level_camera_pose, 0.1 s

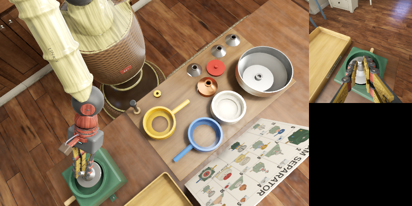R -310 727 36, -29 75 -59, -90 -1 43, 17. Camera 939, -10 94 34, 99 11 0
R423682259471575441410499543017

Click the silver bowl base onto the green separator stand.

R422682258470575441410499544000
